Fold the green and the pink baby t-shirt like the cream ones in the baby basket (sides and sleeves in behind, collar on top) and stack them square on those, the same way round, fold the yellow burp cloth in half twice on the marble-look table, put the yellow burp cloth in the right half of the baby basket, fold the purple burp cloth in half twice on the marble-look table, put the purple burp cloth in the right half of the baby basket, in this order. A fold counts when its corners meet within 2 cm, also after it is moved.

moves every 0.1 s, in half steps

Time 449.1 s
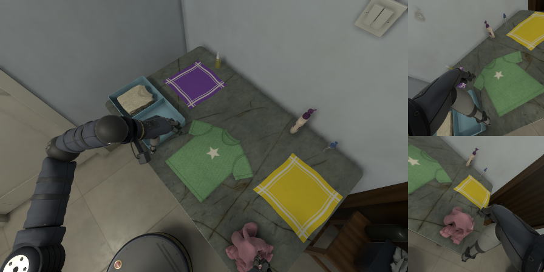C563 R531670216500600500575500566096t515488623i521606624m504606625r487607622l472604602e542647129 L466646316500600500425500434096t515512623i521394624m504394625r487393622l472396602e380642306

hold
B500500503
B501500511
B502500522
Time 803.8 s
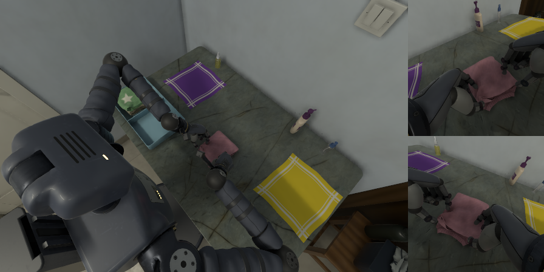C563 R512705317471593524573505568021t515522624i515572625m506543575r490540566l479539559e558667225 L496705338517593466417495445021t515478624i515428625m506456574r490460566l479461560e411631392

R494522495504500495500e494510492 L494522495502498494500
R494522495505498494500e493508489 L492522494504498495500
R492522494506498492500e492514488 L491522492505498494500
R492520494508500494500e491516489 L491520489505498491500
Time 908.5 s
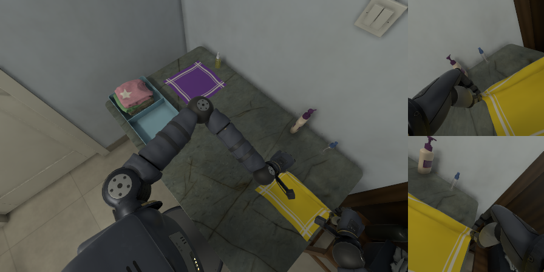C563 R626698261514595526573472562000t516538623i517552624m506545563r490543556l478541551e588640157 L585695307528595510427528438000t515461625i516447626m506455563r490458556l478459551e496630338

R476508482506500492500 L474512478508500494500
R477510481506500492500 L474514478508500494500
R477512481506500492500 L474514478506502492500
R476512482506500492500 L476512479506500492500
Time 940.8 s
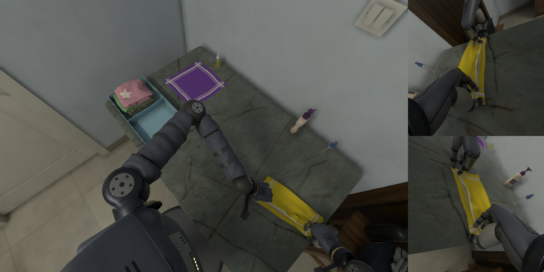C563 R605715243501600500480500598006t515532624i515562625m507543575r490540566l479539560e585643150 L559715276500600500401500512005t515468625i515438626m506456574r490460566l478461560e490640342

Rt500504500i501495500 Lt500495500i501506500
Rt500504500i501495500 L499504502t500495500i501507500
R500508497t500504500i501494500 L499506502t500495500i501508500
Rt500504500i501493500 Lt500494500i501509499
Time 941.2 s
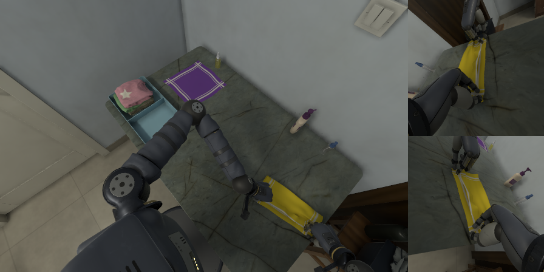C563 R605715243501600501480500598000t515536624i516560626m507543575r490540566l479539560e585643150 L559715277501600500401501512000t515462625i516442627m506456574r490460566l478461560e489640342

R501508496t500504500i501492499 Lt500494500i501509498
Rt500504500i501491498 Lt500493500i500504499
Rt500504500i501491498
Rt500505500 Lt501495498i501506498
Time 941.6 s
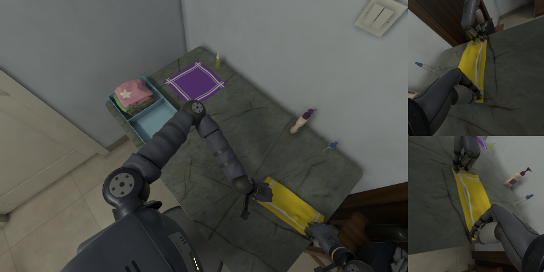C563 R605715243501600500480500598000t515541624i516552626m507543575r490540566l479539560e585643150 L559715276500600500401500512000t514457626i516446626m506456574r490460566l478461560e489640342

R501508498t500505500 Lt502489496i503515495m500500498r500500498l501500498
Rt500505500i501495499 Lt502484494i503519493m500500497r500500497
Ri501497499 Li503519492m500500497l501500497
Rt500508497i501491497m500500498r500500499l500500499 Lt502482494m500500497r500500497
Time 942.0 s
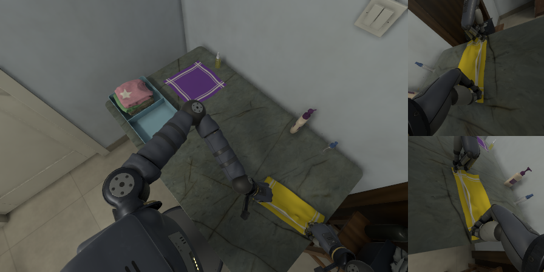C563 R605715243501600500481500598000t515542626i517553626m507543575r490540566l479539560e585643150 L559715277500600500401500512000t514457625i520449626m506456571r490460564l479461557e490640342

R500508497t501515495i503484494m500500497r500500497l500500497 Lm500500497r500500497l501500497
Rt501517493i503481492m500500497l501500497 L502506501m500500497
Rm500500497r500500497 Lm500500497r500500497l500500498
R500506500m500500497r500500497l501501497 Lm500500497l500500498
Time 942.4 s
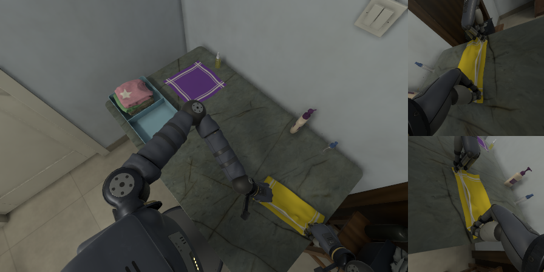C563 R605715243501600500481500598000t514544625i519551626m507543571r490540563l479539557e585643150 L559715276500600500401500512000t513457625i518449626m506456568r490460561l479461555e490640342

Rm500500497 Lm500500497r500499497l500499498
Rm500500497r500500497l500500498 Lm500500497l500499498
R501508498m500500497r500500497l500500498 Lr500499498
Rm500500497l500500498 Lm500499498r500499498l500499499
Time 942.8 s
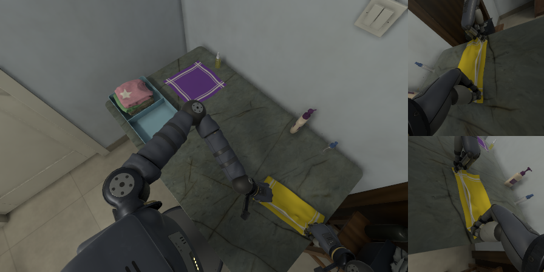C563 R605715243501600500480500598000t514543625i519551626m507543567r490540560l479540554e585643150 L559715276500600500401500512000t513457625i518449626m506456564r490459558l479460552e490640342

Rm500500497r500501497l500501498 Ll500499499
Rm500500497l500501498 Lr500499499l500499499
Rm500501498 Lr500498499
R501506498r499501499l500501499
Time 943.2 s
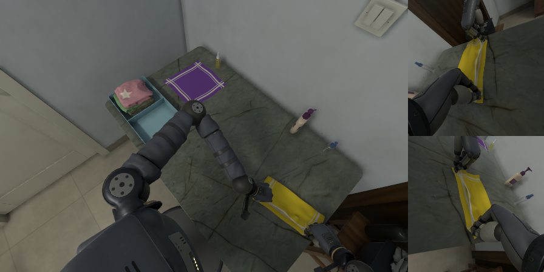C563 R605715243500600500480500598000t513543625i519551626m507545563r490542556l478542551e585643150 L559715276500600500401500512000t513457625i518449626m506455563r490457556l478459551e490640342

Rm500501499
Rr499502499
R501508498
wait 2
R503502500 L500502503
R503496500 L502494504
R503486503 L502484504
R503476503 L503476503
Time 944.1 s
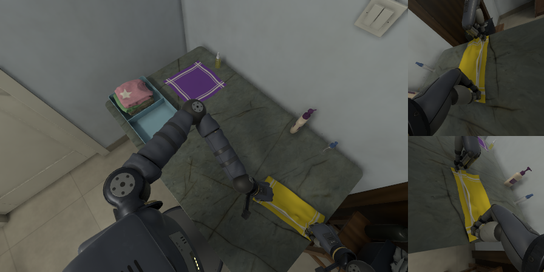C563 R606714243500600500480500598000t513543625i519551626m507545563r490543556l478542551e585643149 L559713277500600500401500511000t512457625i518449626m506455563r490457556l478459551e489639342

R503470503 L503474503
R505472504 L503474503
R503484503 L503482503t502500499i499500500m500500501r499500501l501500501
Rt503509496i500490496m500500501r500500501 Lt503500499m500501505r500502505l501501504
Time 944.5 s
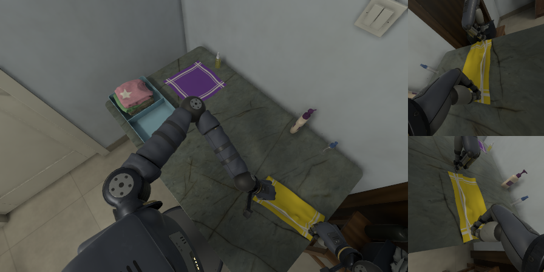C563 R607708243500600500480500598000t513543625i519551626m507545563r490543556l478542551e585641149 L560708278500600500401500512000t512458625i517449626m506455563r490457556l478459551e489636343

Rm500500502l500500501 L500500500m500501507r500502507l501502506
Rt503510496r500499502 Lt502491497i501509497m500501504r500501503l500501503
Rt503508498i500493498m500500499r500501499l500500499 Lt502494498i501505498
Rt502505498i500496498m499500500r500500501l501500500 Lr500500499
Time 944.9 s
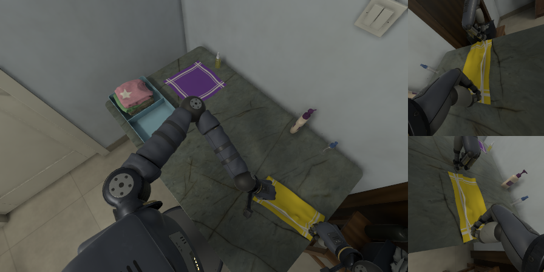C563 R607708243500600500480500598000t513542624i518551626m507545564r490542557l478542552e585641149 L560708278500600500401500512000t513459625i517449626m506456569r490459561l478460555e489636343

Rm500499502l501499501 Lt502494498i501505498r500500501
Ri500496498m500499503r500499503l501499503 Lr500500501
R500498503500502500500t502505498m500500503r500499502 L500500500r499500500
R499496504499506502500m500500502r500499502 L503498503498496499500r500500499
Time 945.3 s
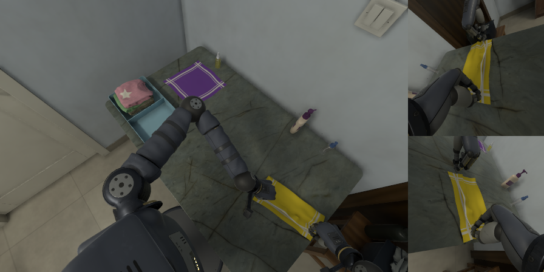C563 R607708244500600500481500598000t513542624i517552625m506544566r490542559l479541554e585641149 L560708278500600500401500512000t513459624i517448625m506456569r490459561l478460555e489636343

R496494507500510503500 L507498504497492500500i501505498
R497492510502514504500t501504499i501496499l500500501 L510496506496488502500t502495498i501505499
R498490514500518506500 L512496507494484500500i501504499
R497490516500522506500 L514498509493482499500
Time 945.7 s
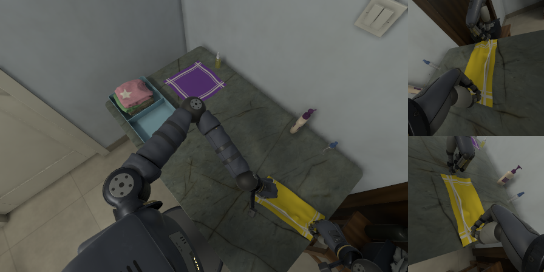C563 R606707246497600500492500600000t513541624i517552626m506544568r490541560l478541555e586640150 L562707279500600497400500503000t513458624i517448626m506457569r490459561l478460555e489637342

R495490519500524506500 L515498510493482499500e503504497
R496492520499524507500 L515496510494480498500t501497499i500500499r500500501e507500495
R497494519499524507500 L515498507496480499500t501498499i500499500m500500502r500501502l501500502e505508497
R496498517500524506500 L514500509494480500500i500498500m500500503r500501503l501501502e501514498
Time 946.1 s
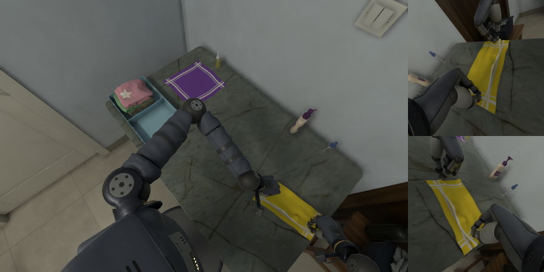C563 R605705250492600501510500599000t513541624i518552626m506544568r490541560l478541555e586639152 L566707281501600492401500488000t513461625i518450625m506457569r490459562l478460556e490638342

R496498520502524507500 L514500509493482499500m500500504r500501503l501501503e501508498
R495500522502526507500e506490515 L511502509494482498500t501496499i500499500
R495502522502526504500i501497499 L511502509494482498500m500500501l500500501
R495506522502524504500 L511504509494484498500
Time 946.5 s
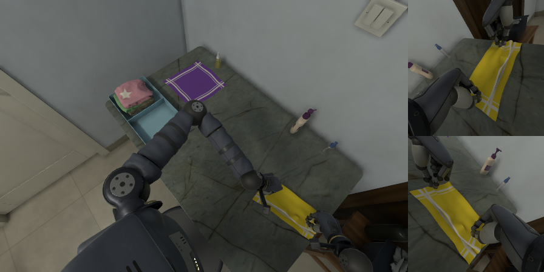C563 R604705255488599504529500596000t513541624i518552626m506544568r490541560l478541555e587637154 L568707282504599487404500474000t513461624i518450625m506457573r490460565l479461558e490640341

R493508523503524505500t501503498 L509508508496484499500
R495510525503524505500 L509508505496482499500i500498500
R496510523503524505500 L509508505494482498500
R496512520503526505500i500497499 L508510506494484498500
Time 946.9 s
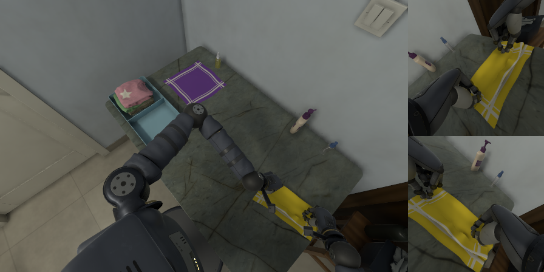C563 R603707260485598509546499589000t513541623i518552626m506544568r490541560l478541555e588638158 L571709284507598484408500461000t513461624i518450625m506457573r490460565l479461558e491643340

R495514519502524504500 L508512506497484497500
R497516516502522504500 L507512504497486497500
R498518512502516504500 L506514502496490499500
R498520509500508503500 L503516503t501497499
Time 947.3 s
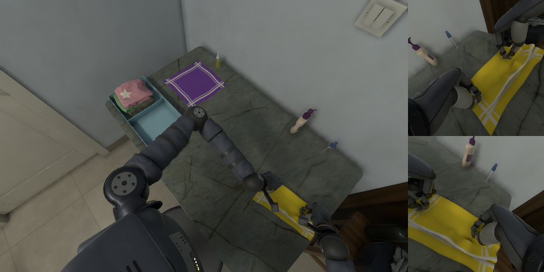C563 R602711264483598512560500580000t513541623i518552625m506544568r490541560l478541555e588642161 L572712285510598482412500452000t513461624i518450625m506457573r490460565l479461558e491647339

R500520506 L502516501500498500500
R500516503 L502512501
R499510502e502498507 L502508501
Rt502510498i501490497 Lt501496499
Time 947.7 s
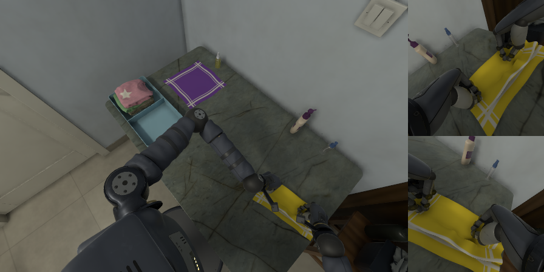C563 R602714265483598512560500580000t513541623i518552625m506544568r490541560l478541555e589643162 L573715285510598482413500451000t513461624i518450625m506457573r490460565l479461558e491649339

Rt503516496i502485494m500500499r500500499l501500499 L500500500t502487497i501507497m500500498r500499498l500499499
R500500500t503517495i502484493m500500497r500501497l500501498 Lt503482495i502513494m500500497r500500497l501500497
Ri499485493 Lt503481494i502514493m500500497r500500497l501500497
Ri495492496m500500497r500501497l500501498 Lm500500497r500500497l501499498
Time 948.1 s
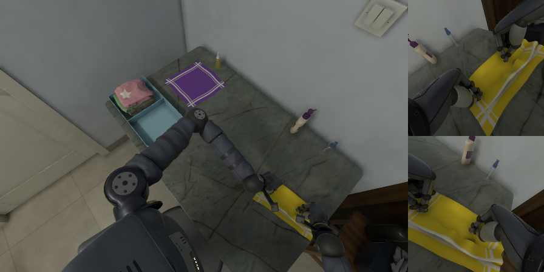C563 R602714265483598512560500580000t512551621i522544623m506544565r490542558l478541553e589643163 L573715285510598482413500451000t511457624i521456623m506457570r490460562l479461556e491649339

Ri497492496m500501498l500500498 Lt505484495m500500497r500500497l500500498
Rt508508498i502491496m500501498 Lm500500497l500500498
Rt507509498i500491496r500501499 Lm500500497r500499497l500500498
Rt505508498 L500502500m500500497l500499498
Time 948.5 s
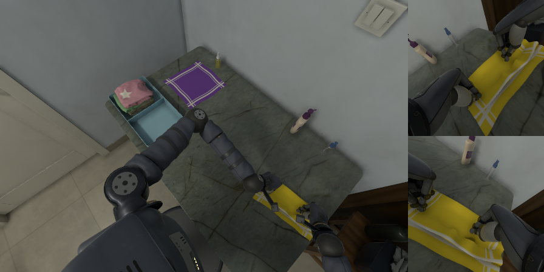C563 R602714265483598512560500580000t509551622i519543623m506546564r490543556l478541551e589643163 L573715285510598482413500451000t508456624i518457623m506456566r490460559l479460553e491649339

R500502500 Lt509484495m500500497l500499498
Rt507509497 L500504500m500499498r499499498
Lm500499498l500499499
R499502502 Li502509496m500499499r499499499l500499499
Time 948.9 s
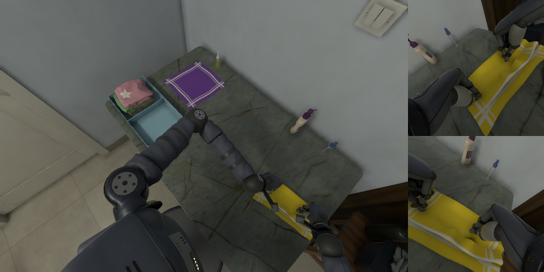C563 R602715265483598512560500580000t510550622i520543623m506546564r490543556l478541551e589643163 L573715285510598482413500451000t508456624i518457623m506455563r490458556l478459551e491649339

Lr500499499
L500504500
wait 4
B495500501
B484500504
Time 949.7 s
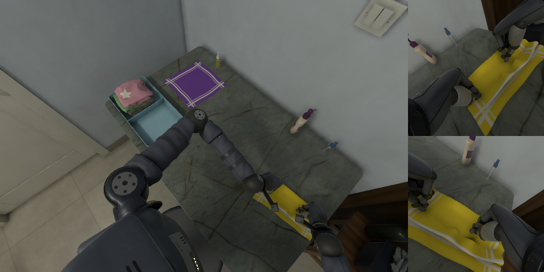C563 R601715265483598512560500580000t510551622i520543623m506546564r490543556l478541551e588643162 L573715285510598482413500451000t508455623i518456623m506455563r490457556l478458551e491649338

B472500509
B460499514
L493504496 B450499517
B443499517
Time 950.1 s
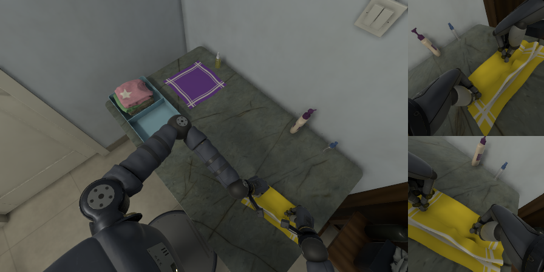C563 R586715261482598512557501582000t510551622i520543623m506546564r490543556l478541551e576643158 L556715280511598482415500448000t508454623i518456623m506455563r490457556l478458551e472649330

B440499518
B438499520
B439499519
B443499518
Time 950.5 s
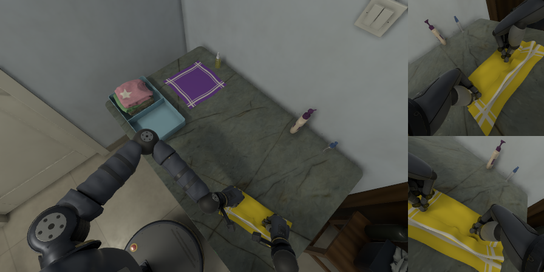C563 R560715252482598511552500585000t510551622i520543623m506546564r490543556l478541551e557643149 L530715269512598483418500443000t508454623i518456623m506455563r490457556l478458551e443649315

B450499516
B459499513
B470500509
B482500504
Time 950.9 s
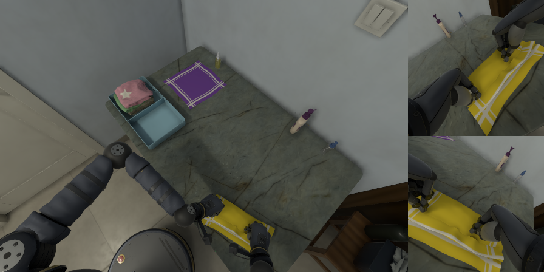C563 R543714245482598510549500587000t510551622i520543623m506546564r490543556l478541551e544643143 L511715261513598484420500439000t508454623i518456623m506455563r490457556l478458551e424649303

hold
hold
L503502503 B500500500
hold
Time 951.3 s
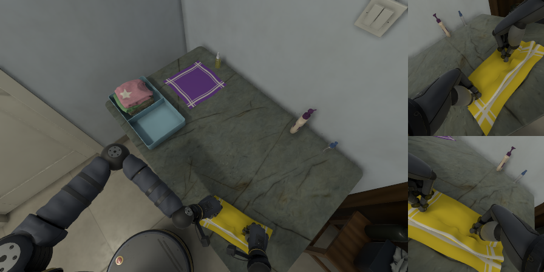C563 R542715245481598510549500587000t510551622i520543623m506546564r490543556l478541551e543643142 L511715260513598483420500439000t508454623i518456623m506455563r490457556l478458551e422649302

hold
hold
hold
hold
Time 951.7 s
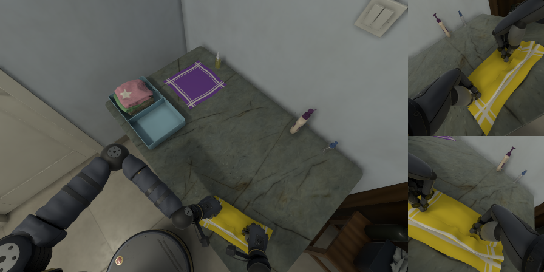C563 R542715245481598510549500587000t510551622i520543623m506546564r490543556l478541551e543643142 L510715260513598483420500439000t507454623i518456623m506455563r490457556l478458551e422649302

hold
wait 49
R497500500 L499502502
R494502500500502500500 L495504503500502500500
R489504501500504500500 L490504505500504500500
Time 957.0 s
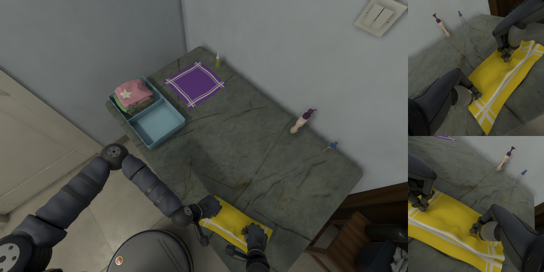C563 R541715245481598510550500587000t510551622i520543623m506546564r490543556l478541551e543643142 L510715261512598483420500440000t508454623i518456623m506455563r490457556l478458551e421649302

R484504500500506500500 L486504507500506500500
R480502499500506500500 L484504507500506500500
R477502499500508500500 L481506507500506500500
R476502501500508500500 L479506509500508500500
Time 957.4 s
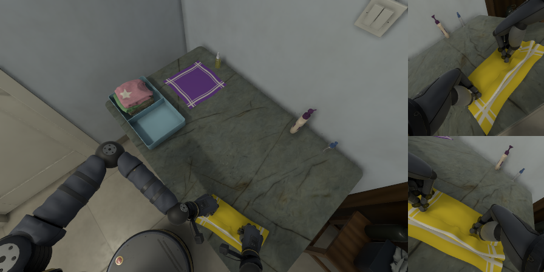C563 R536715244482598512554500584000t510551622i520543623m506546564r490543556l478541551e543645141 L506715262512598483417500444000t508454623i518456623m506455563r490457556l478458551e418649304

R476500501500508500500 L479506509500510500500
R476500501500508500500 L481506510499508502500
R477500499500508500500 L479506509499508502500
R477502499499508502500 L479506509500508500500
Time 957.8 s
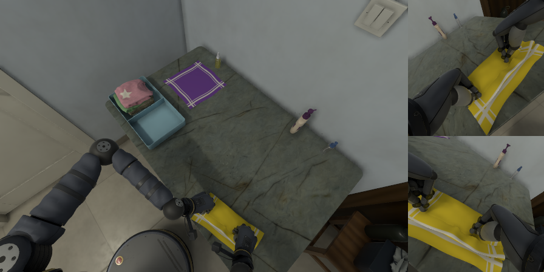C563 R531715244483598513559500581000t510551622i520543623m506546564r490543556l478541551e542647142 L502715264511598482414500450000t508454623i518456623m506455563r490457556l478458551e413648306

R476502501499506502500 L481506507500508500500
R476502501500506500500 L479506509500508500500
R476502501500508500500 L479506509500508500500
R476500501500508500500 L479506509499508502500
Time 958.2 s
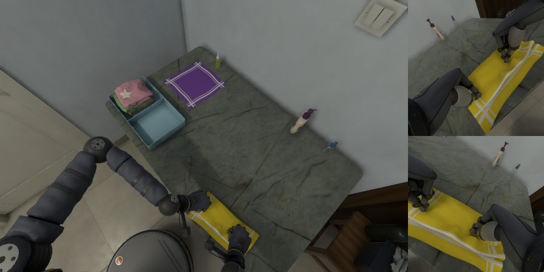C563 R526715244483598513564500577000t510551622i520543623m506546564r490543556l478541551e542649143 L498715265510598482411501455000t508454623i518456623m506455563r490457556l478458551e408647308

R476500501500508500500 L481506507499508502500
R479500500500508500500 L482506509500506500500
R477500499500506500500 L481506507500508500500
R477500499500506500500 L478506508502508501500
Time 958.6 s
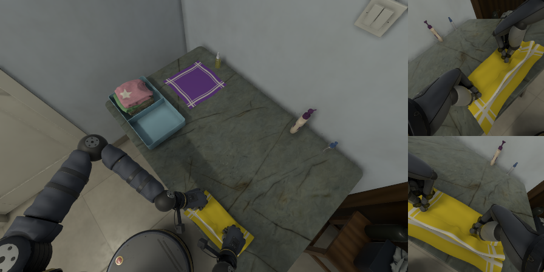C563 R521715244484598515568500573000t510551622i520543623m506546564r490543556l478541551e541652145 L494715267509598481408501460000t508454623i518456623m506455563r490457556l478458551e403645309

R476500501500508500500 L481506507499508502500
R476500501498508499500 L481506507499508502500
R476502501498508499500 L481506507500508500500
R479502500500508500500 L481506507500506500500
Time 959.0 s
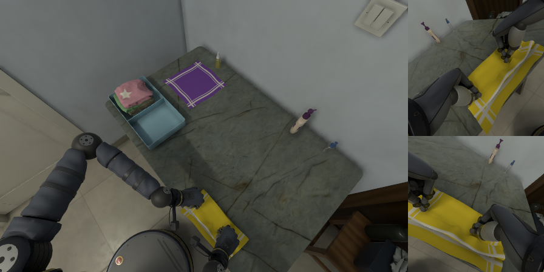C563 R515715244486598515572500569000t510551622i520543623m506546564r490543556l478541551e540654148 L491715268508598481406501465000t508454623i518456623m506455563r490457556l478458551e399644310

R477500499499506502500 L481506507500506500500
R477502499499506502500 L482506506499508502500
R480502502500506500500 L485506506499506502500
R486502501500504500500 L488506505500504500500
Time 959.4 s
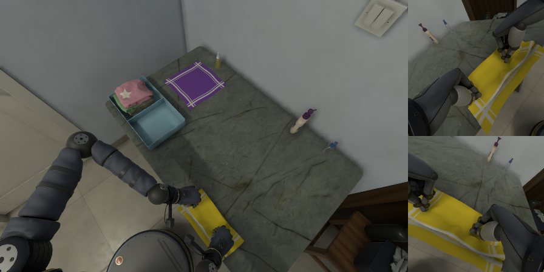C563 R511715244486598516575500566000t510551622i520543623m506546564r490543556l478541551e540656150 L487715269507598480405500470000t508454623i518456623m506455563r490457556l478458551e395643311

R490502499500504500500 L489506504500504500500
L493506502
R497502500
hold
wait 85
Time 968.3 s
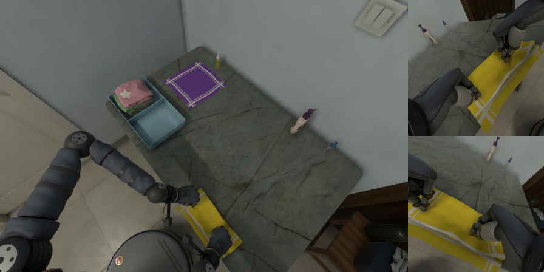C563 R510715244486598516576500565000t510551622i520543623m506546564r490543556l478541551e539657151 L486715270507598480404501471000t508454623i518456623m506455563r490457556l478458551e393642311

R503494497501500498500t506507498 L496498502500496500500t508488496i501509496
R504484493503498497500t506497501i498500500m500499501r500498502l501500501 L496488502501494498500t508498500i500499500m500501503r500501502l500501501
R506470490504498495500t506482503i497515503m500497505r500496505l501499503 L494474500501490496500t506514501i496483502m500503506r500502506l501503504
R507466482505498494500t506479502i496525503m500498509r500498508l501498507 L492468501502486494500t505521501i495475503m500501509r500502509l500501506
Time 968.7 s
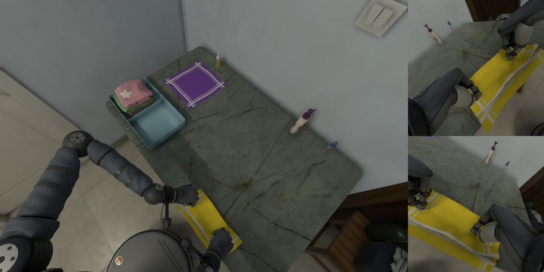C563 R511711242489598518576497565000t509546622i519545624m506544567r490540559l478541553e540656149 L485711270510598481406503465000t509457623i518453623m506457567r490459560l478461553e391642311

R507472480505498491500t506476502i497525503r500499507l501498507 L489474501506486492500t506521501i498477502m500501508l501501505
R507482477507500488500i497524502m500500506 L487482500510486488500t504514501i498484501m500500503r500500504
R503488474510502485500i498508499m500500502r500500502l500500502 L484488500512486486500m500500502r500500502l500500502
R500492472510502482500m500500501r500500501l500500501 L481492497513488485500l500500502
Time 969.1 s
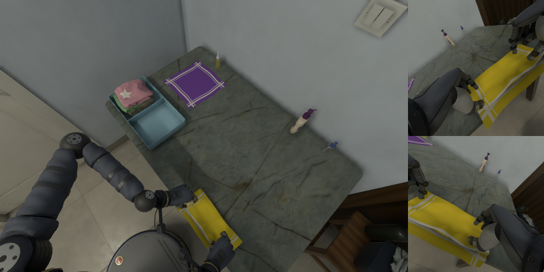C563 R512707237499597524575485565018t515524624i515570626m506543574r490540565l479539559e540655143 L483707270520597491411514456017t515476625i516431626m506457573r490460565l478461558e387645311

R499494470510500482500e498502477 L481494495513490485500
R499494470510500482500 L478494495513490485500
R499496470510502482500 L477494493514488486500e487520497
R496498471510502482500 L478496492514488486500e494522495
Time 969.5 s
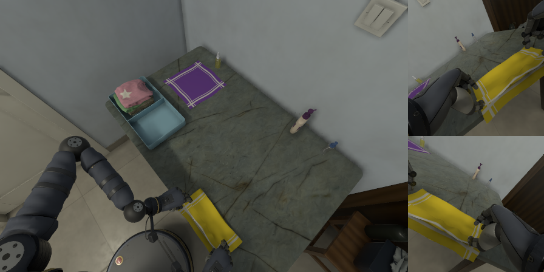C563 R513705230512594531572470562019t515523624i515570626m506543574r490540566l479539560e540656138 L478706270532595503418529451018t515476625i516430626m506457574r490460566l478461559e383650310

R495496472510502482500 L479498490513490485500e495528490
R495498472510502482500 L476500491513490485500e495528490
R492500475510500482500 L476500491516488484500
R491500477510500482500 L481500489516488484500
